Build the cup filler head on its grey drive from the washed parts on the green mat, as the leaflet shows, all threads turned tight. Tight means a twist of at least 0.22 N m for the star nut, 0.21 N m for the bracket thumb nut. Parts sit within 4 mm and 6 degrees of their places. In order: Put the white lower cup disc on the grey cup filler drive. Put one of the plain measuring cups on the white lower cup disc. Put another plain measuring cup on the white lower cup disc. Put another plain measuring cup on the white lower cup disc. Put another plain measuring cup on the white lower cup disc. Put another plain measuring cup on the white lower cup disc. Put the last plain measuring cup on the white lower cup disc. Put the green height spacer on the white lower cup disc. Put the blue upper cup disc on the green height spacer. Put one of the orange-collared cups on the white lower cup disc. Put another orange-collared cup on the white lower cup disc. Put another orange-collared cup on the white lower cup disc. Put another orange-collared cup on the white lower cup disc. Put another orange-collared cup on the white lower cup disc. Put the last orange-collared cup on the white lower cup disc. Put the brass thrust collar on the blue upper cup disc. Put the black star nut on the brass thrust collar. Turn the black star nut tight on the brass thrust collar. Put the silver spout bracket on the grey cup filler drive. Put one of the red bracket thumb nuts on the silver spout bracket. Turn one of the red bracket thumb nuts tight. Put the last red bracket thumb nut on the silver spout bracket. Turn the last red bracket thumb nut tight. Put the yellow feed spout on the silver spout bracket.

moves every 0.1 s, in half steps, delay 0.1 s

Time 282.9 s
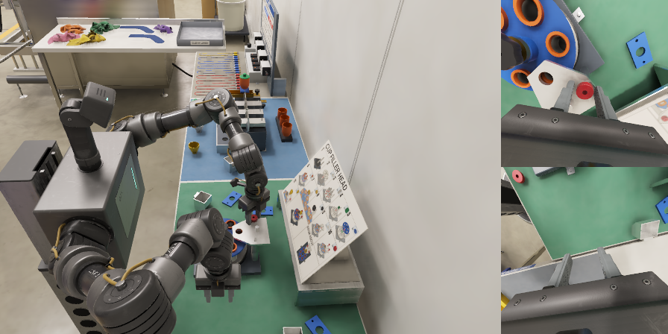C540 R484715369500600500600500503048e458629316 L508735458500600500565500576038e478646508

L500500500500450500500
hold
hold
hold
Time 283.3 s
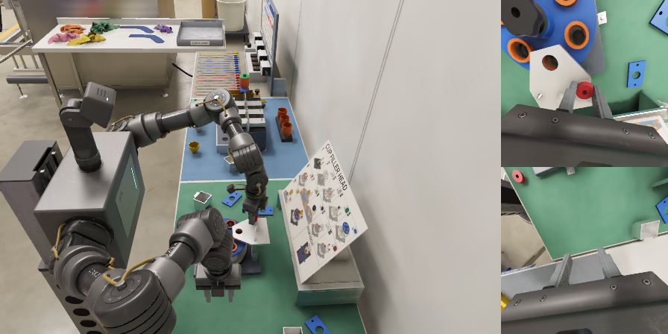C540 R484715369500600500600500503048e458629316 L508735458500600500538500593028e478647508

hold
L499500498500526500500
L499500498500572500500
L499500498500608500500e491474489
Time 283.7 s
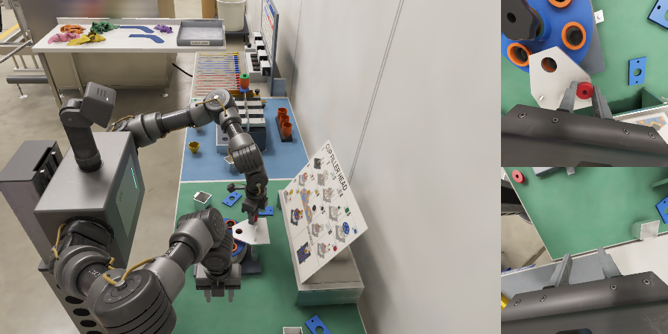C540 R484715369500600500600500503048e458629316 L508735458500600500557500582028e478646507

L499500498500622500500
L499500498500624500500
L499500498500626500500e488472486
L500500500500626500500
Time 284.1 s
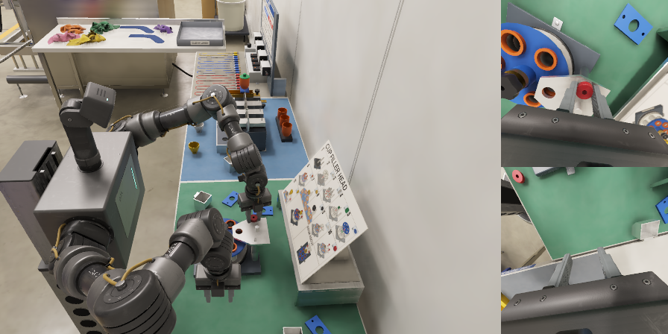C540 R484715369500600500600500503048e458629316 L508735458500600500598500521028e476642506

L500500500500624500500
L500500500500622500500e488474484
L500500500500624500500
L500500500500626500500e494486490
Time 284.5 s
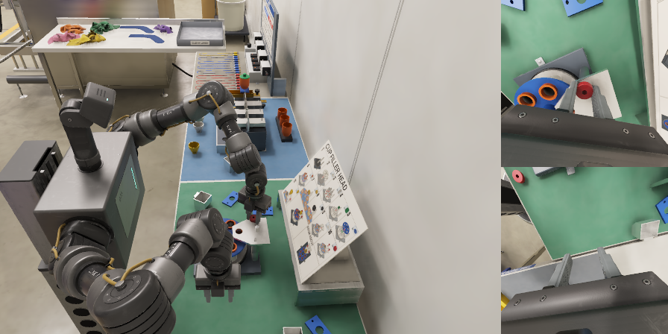C540 R484715369500600500600500503048e458629316 L508735458500600500572500431028e473635502

L500500500500624500500e500500500
L500500500500624500500e500500500
L499500498500626500500e500502500
L499500498500624500500e502502499
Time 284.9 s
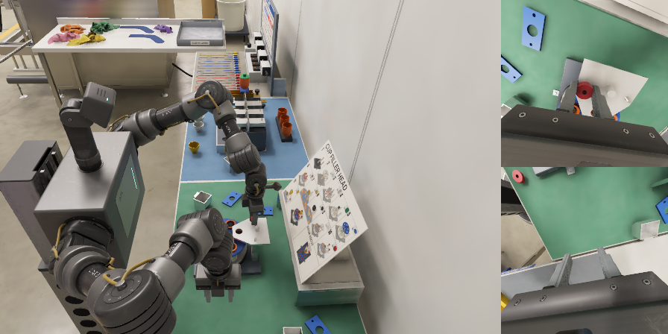C540 R484715369500600500600500503048e458629316 L508735458500600500504500400028e473634501

L499500498500624500500e500500497
L499500498500624500500e502500499
L499500498500624500500e500502500
L499500498500624500500e500500500
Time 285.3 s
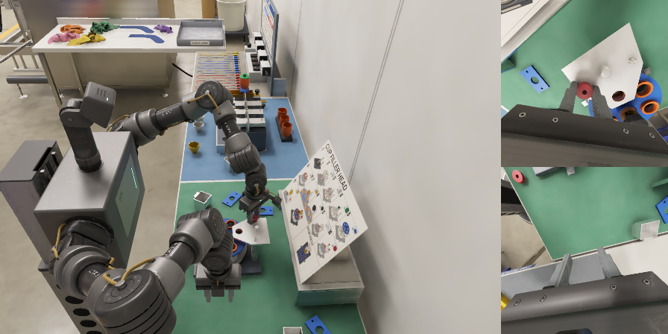C540 R484715369500600500600500503048e458629316 L508735458500600500426500433028e473634501

L499500498500624500500e500502500
L499500498500624500500
L499500498500624500500e500500497
L499500498500626500500e503504503
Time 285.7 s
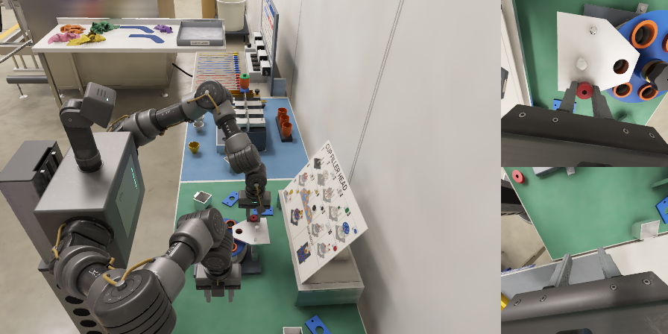C540 R484715369500600500600500503048e458629316 L508735458500600500403500524028e473634501

L499500498500626500500e501502502
L499500498500622500500
L499500498500616500500
L499500498500588500500
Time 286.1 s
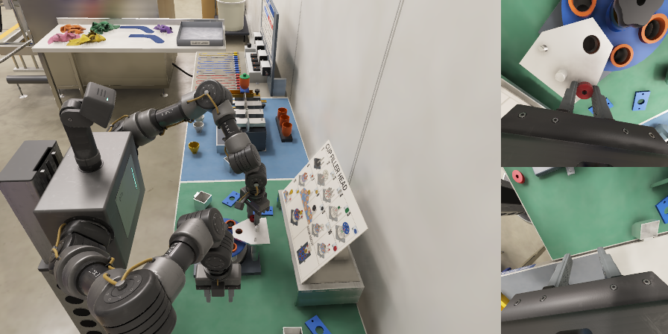C540 R484715369500600500600500503048e458629316 L508735458500600500445500584028e473634500

L499500498500546500500
hold
hold
L499500498500500500510
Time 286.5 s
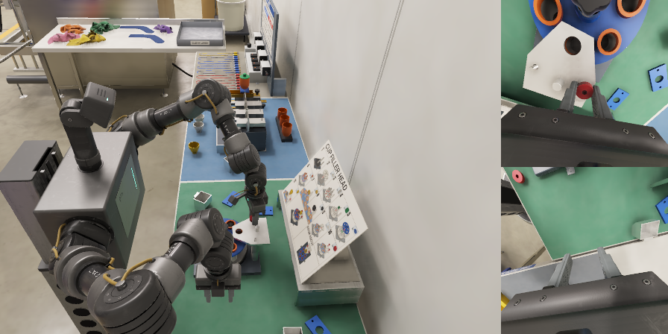C540 R484715369500600500600500503048e458629316 L508735458500600500473500596028e472632498

hold
hold
hold
L500500500500490500500
L501500502500450500500
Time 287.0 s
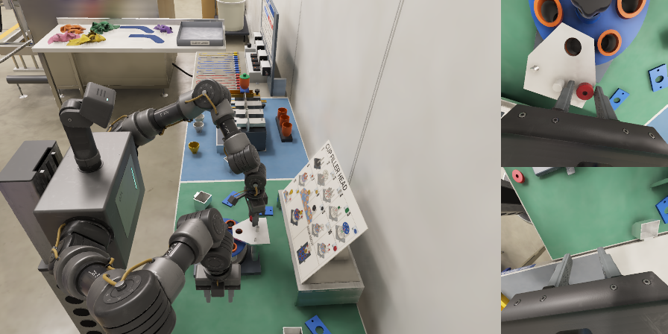C540 R484715369500600500600500503048e458629316 L508735457500600500473500596038e472632498

L501500502500408500500
L500500500500384500500
L498500501500376500500
L498498501500376500500
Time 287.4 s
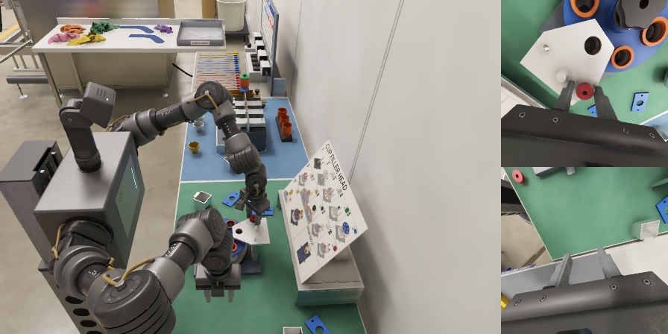C540 R484715369500600500600500503048e457629316 L508736457500600500421500561038e474636502

L500500500500376500500
L500500500500376500500
L500500500500376500500
L500500500500376500500e509522511
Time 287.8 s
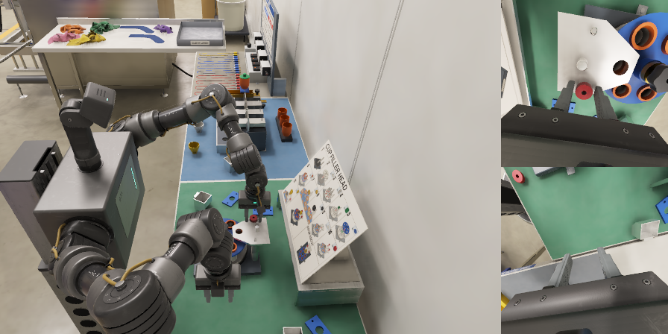C540 R484715369500600500600500503048e458629316 L508735458500600500402500478038e477642506

L500500500500376500500
L500500500500376500500
L500500500500378500500e505516503
L500500500501378502500e502504499
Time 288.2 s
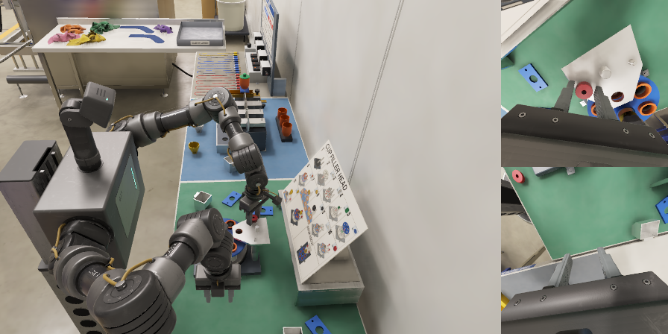C540 R484715369500600500600500503048e458629316 L508735457500600499453499412038e478646508

L498500501501374502500e499498496
L497500500502376499500e500500500
L499500498502378499500e500500500
L500500500500376500500e500500500
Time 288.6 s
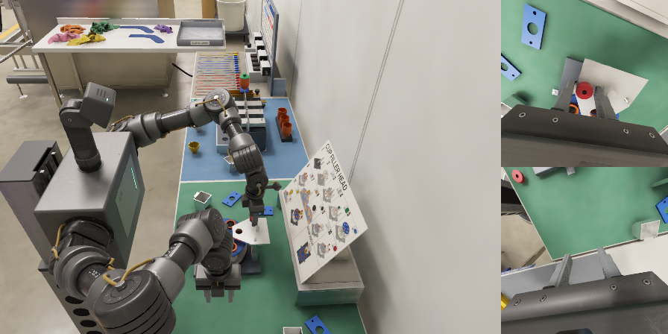C540 R484715369500600500600500503048e458630316 L508736458500600500527500404038e478646508

L500500500500376500500e500500500
L500500500500376500500e500502500
L500498500500376500500e500500500
L498500501500378500500e500500500
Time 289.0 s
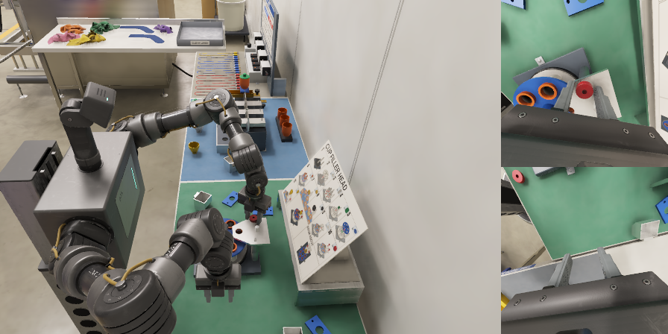C540 R484715369500600500600500503048e458629316 L508735457500600500591500459038e478646508

L500498500500376500500e499494498
L500500500500376500500e500502500
L500500500500376500500e499498498
L498500501500376500500
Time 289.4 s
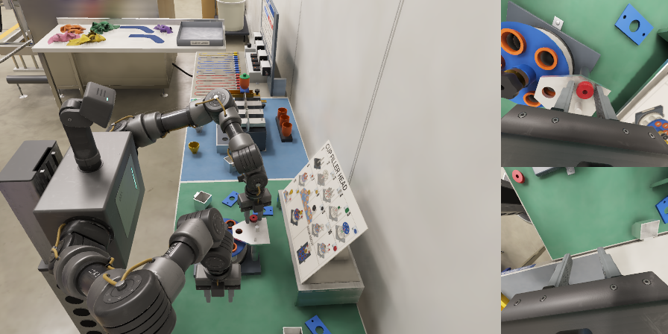C540 R484715369500600500600500503048e457630316 L508735457500600500585500553038e478646508

L500500500500384500463e504512505
L500500500500426500500
L500500500500470500500
hold
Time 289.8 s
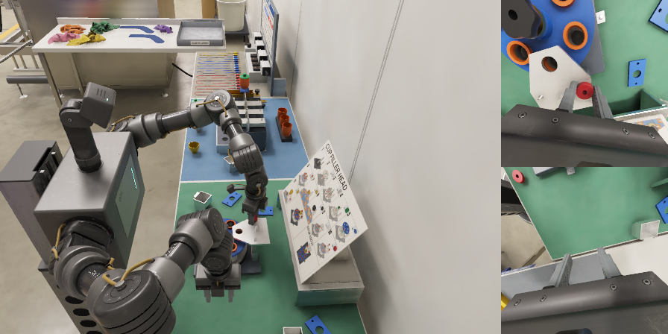C540 R484715369500600500600500503048e458629316 L508735458500600500535500594028e479648508

L499500498500508500500
L499500498498548501500
L499500498498594501500
L499500498500620500500e491472492
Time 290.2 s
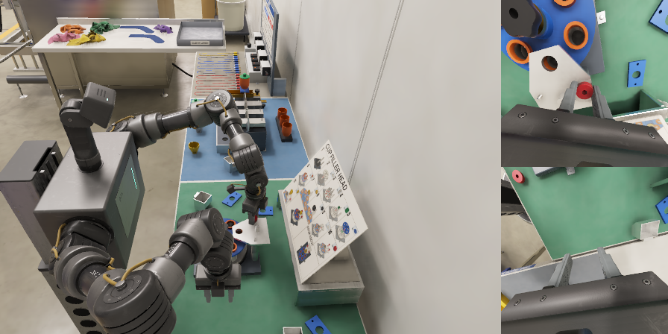C540 R484715369500600500600500503048e458629316 L508735458500600500553500585027e478647508

L499500498500626500500
L499500498500624500500
L499500498498624501500e490472488
L499500498498624501500
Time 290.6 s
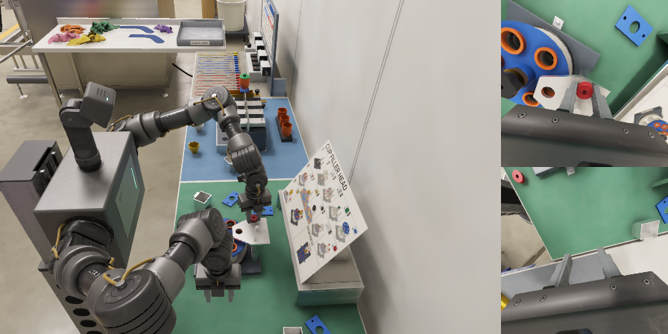C540 R484715369500600500600500503048e458629316 L508735458500600500599500514027e476641505

L499500498500626500500
L499500498500624500500
L499500498500624500500e486472481
L499500498500626500500e490480485
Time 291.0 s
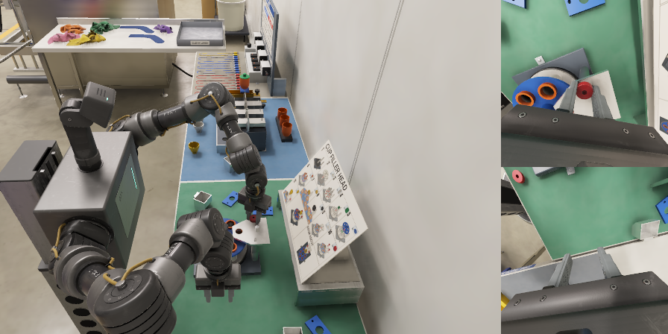C540 R484715369500600500600500503048e458629316 L508736458500600500575500433027e474636502

L499500498500626500500e496492493
L499500498500624500500e500500500
L499500498500622500500e500502500
L499500498500624500500
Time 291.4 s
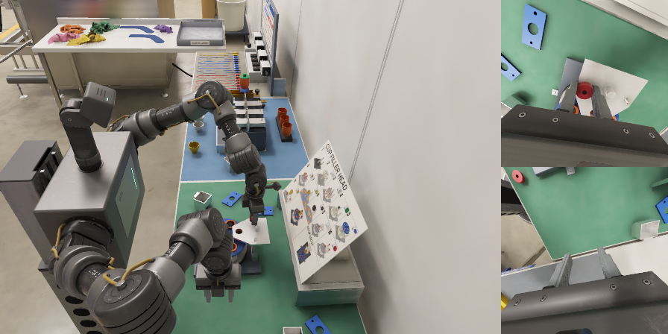C540 R484715369500600500600500503048e458629316 L508736458500600500507500400027e473635501

L499498498500624500500e500500500
L499498498500626500500e503504503
L499498498500624500500e501502502
L499498498500624500500e502502499
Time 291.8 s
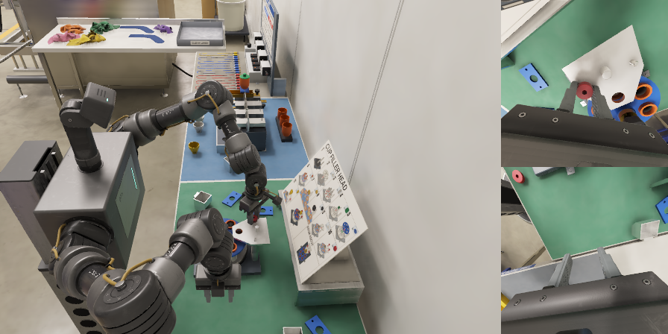C540 R484715369500600500600500503048e457630316 L508736458500600500428500430027e473635501

L499498498500624500500
L499498498500626500500e500500500
L499498498500624500500e503504503
L499498498500624500500
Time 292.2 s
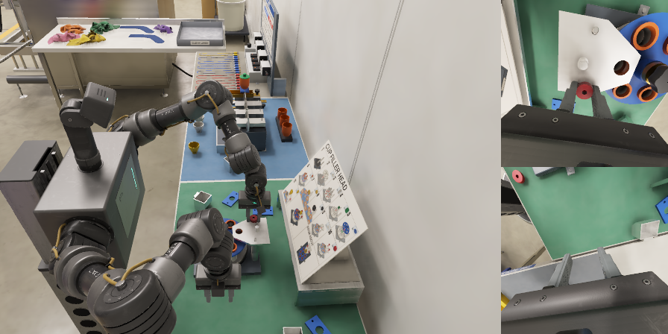C540 R484715369500600500600500503048e458629316 L508736458500600500402500521027e473635501

L499498498498622501500
L499498498500622500500
L499498498500612500500
L499498498500572500500
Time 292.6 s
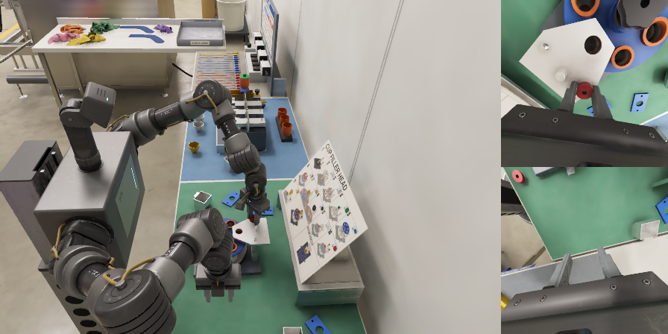C540 R484715369500600500600500503048e458629316 L508736458500600500452500588027e471631498

L499498498500530500500
hold
hold
L499498498500500500511
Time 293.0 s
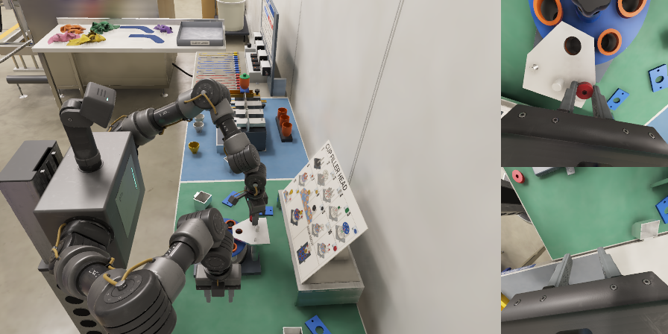C540 R484715369500600500600500503048e458629316 L508736458500600500473500596027e471630497

hold
hold
hold
L501500502500490500500
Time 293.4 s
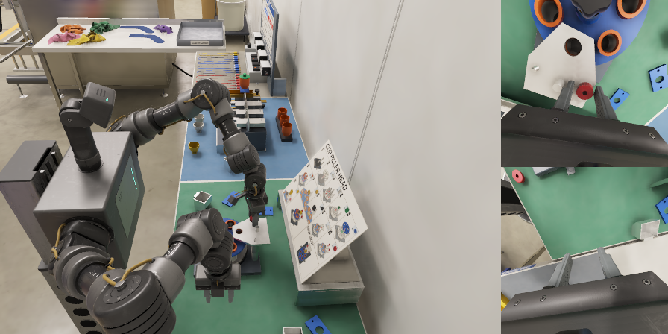C540 R484715369500600500600500503048e458629316 L508735457500600500473500596038e471630497

L501500502500450500500
L500500500500406500500
L500500500500382500500
L500500500500378500500
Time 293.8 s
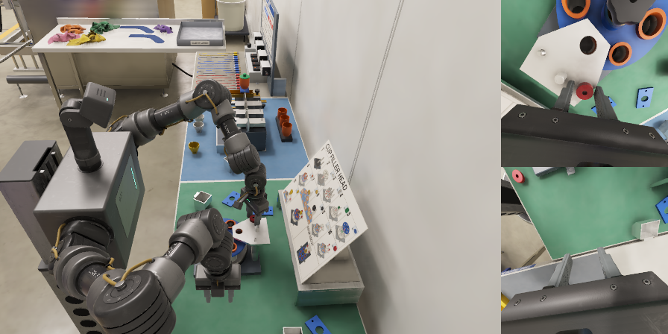C540 R484715369500600500600500503048e458629316 L508735457500600500435500576038e472632499

L498500501500376500500
L498500501500376500500
L500500500500378500500
L500500500500376500500
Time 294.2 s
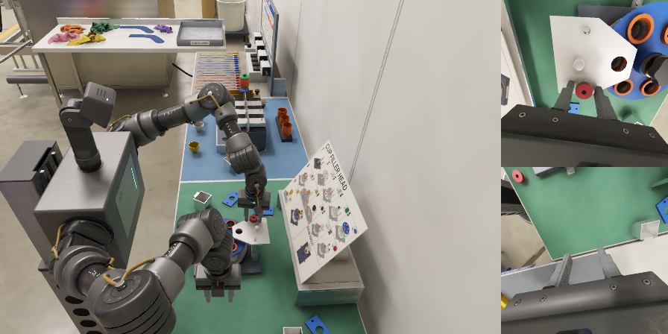C540 R484715369500600500600500503048e458629316 L508735457500600500401500489038e475639504

L500500500500374500500
L498500501500376500500
L500500500500376500500
L500500500500376500500
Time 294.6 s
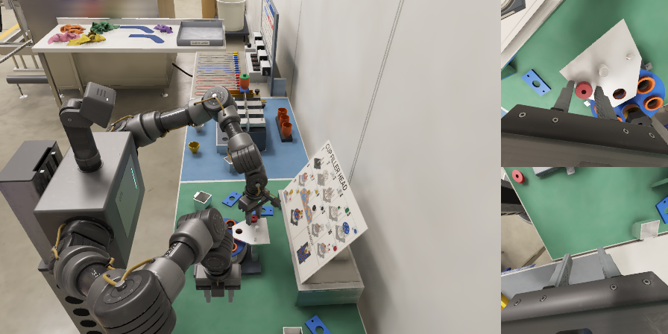C540 R484715369500600500600500503048e458629316 L508735458500600500445500416038e478645508

L500500500500378500500e503508500
L500500500500376500500e500500497
L499500498501376502500e498492494
L499500498501376502500
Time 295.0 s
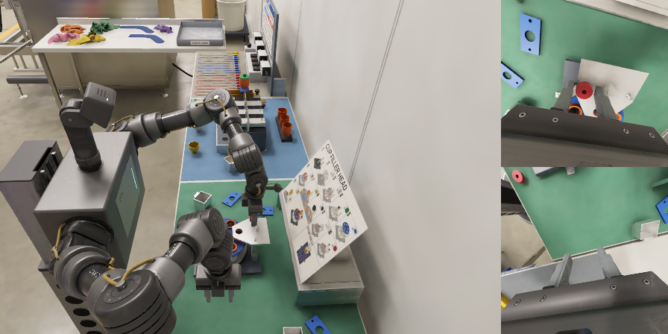C540 R484715369500600500600500503048e458629316 L508736457500600500528500404038e478646508

L500498500500378500500e499496498
L498500501500378500500
L498500501500376500500e499496498
L500500500500374500500
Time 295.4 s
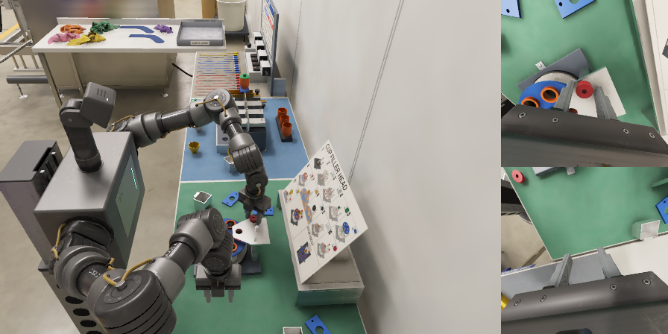C540 R484715369500600500600500503048e458629316 L508736457500600500591500459038e478647508

L500500500500374500500e499494496
L500500500500378500500
L500500500500376500500e497492497
L500500500500378500500e499498498
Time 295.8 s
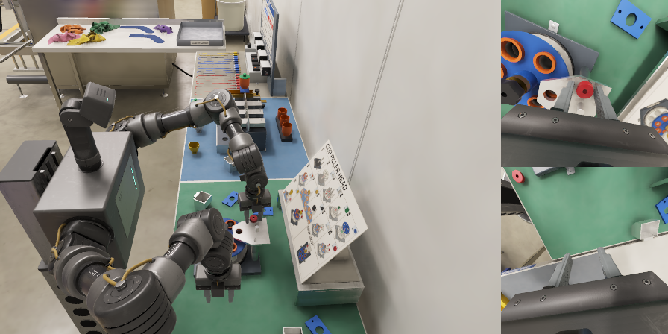C540 R484715369500600500600500503048e458629316 L508735457500600500594500534038e478647508

L498498501500378500500e499496498
L498498501500384500462
L500500500500424500500
L500502500500468500500
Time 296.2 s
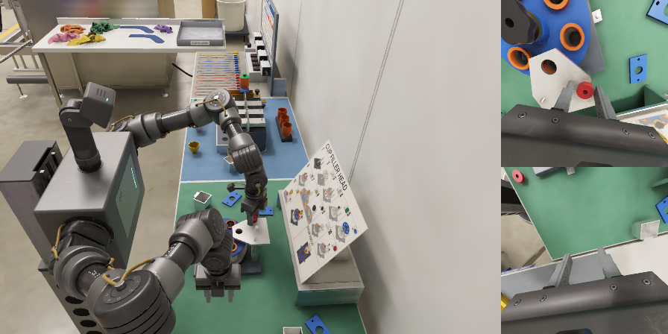C540 R484715369500600500600500503048e458629316 L508735458500600500540500592031e478647508

hold
L499502498498508501500
L499502498498550501500e496486495
L499502498500594500500
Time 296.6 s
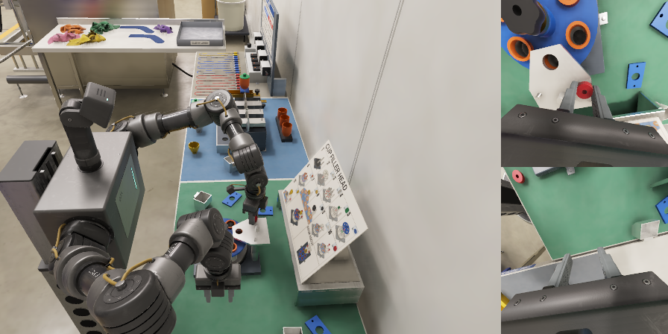C540 R484715369500600500600500503048e458629316 L508735458500600500538500592027e479648508

L499502498500618500500
L499502498500626500500e490472488
L499502498500626500500
L499500498500626500500
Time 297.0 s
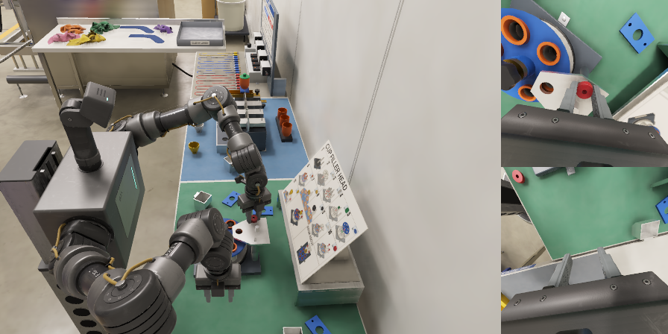C540 R484715369500600500600500503048e458629316 L508735458500600500597500525027e476641506

L499500498500626500500
L499500498500626500500e487472479
L499500498500626500500
L499500498500624500500
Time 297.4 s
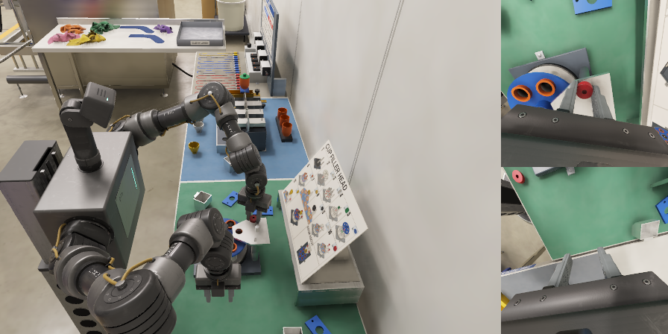C540 R484715369500600500600500503048e458629316 L508735458500600500587500451027e475638504

L499500498500626500500e495488488
L499500498500624500500e500500497
L499500498500624500500
L499500498500624500500e500500497
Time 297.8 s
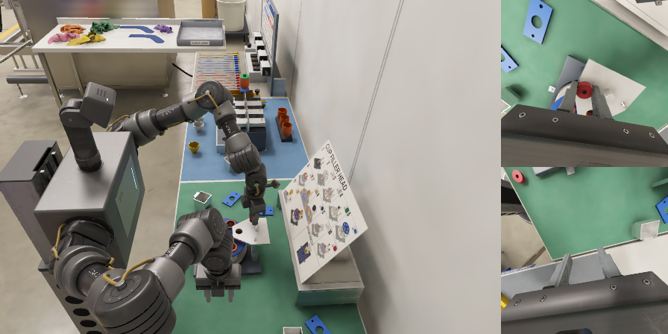C540 R484715369500600500600500503048e457630316 L509735458500600500509500400027e473634501

L499500498500626500500e504506502
L499500498500624500500
L499500498500626500500e502502499
L499500498500626500500
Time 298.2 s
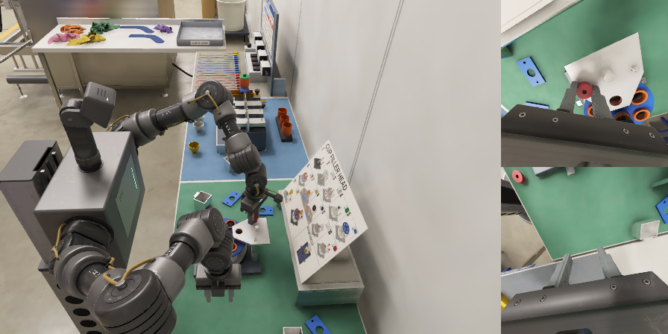C540 R484715369500600500600500503048e458629316 L508735458500600500437500422027e473634501

L499500498500626500500e500502500
L499500498500624500500e503506503
L499500498500624500500
L499500498500624500500e500500500
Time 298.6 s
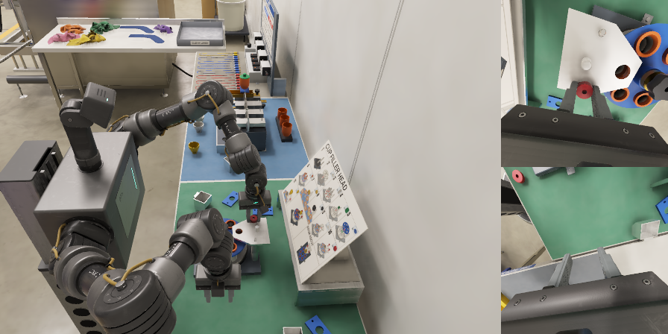C540 R484715369500600500600500503048e458630316 L508735458500600500400500499027e473635501

L499500498500624500500e501502502
L499500498500624500500e501502502
L499500498500626500500
L499500498500618500500
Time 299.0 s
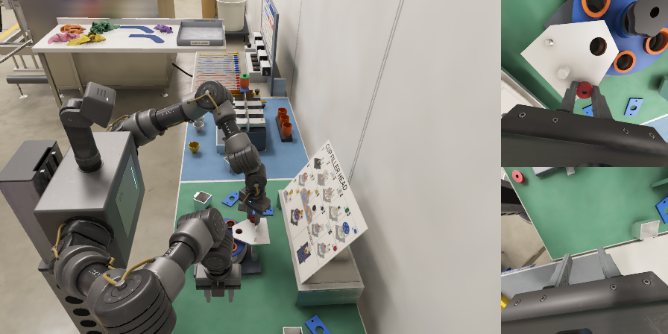C540 R484715369500600500600500503048e458629316 L508736458500600500443500582027e473634500

L499500498500578500500
hold
hold
hold
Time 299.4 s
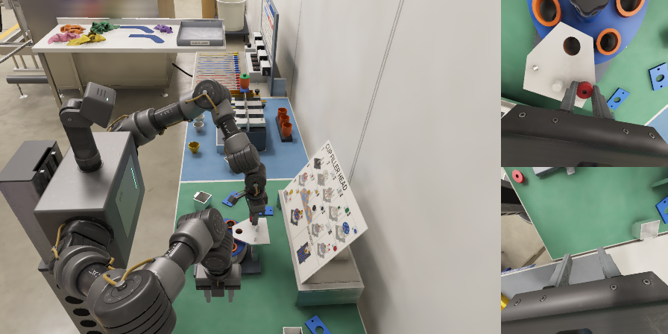C540 R484715369500600500600500503048e458629316 L508736458500600500474500597027e472632499

L500500500500500500500
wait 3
L500500500500498500511
hold
hold
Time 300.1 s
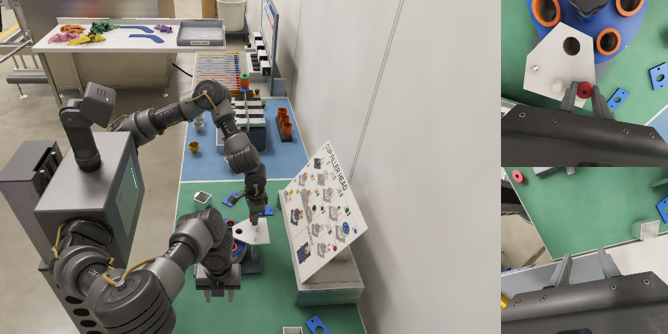C540 R484715369500600500600500503048e458629316 L508736458500600500474500597027e472632499

L500498500500500500500
L500498500500484500500
L499498498500442500500
L499500498500406500500
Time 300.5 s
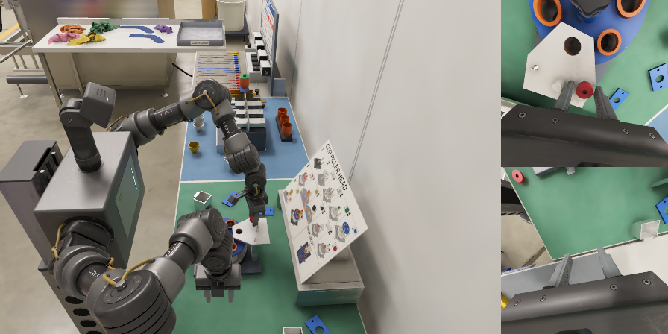C540 R484715369500600500600500503048e458629316 L508735458500600500471500596038e472632499

L500502500500390500500
L501502502500386500500
L500500500500386500500
L500500500500388500500
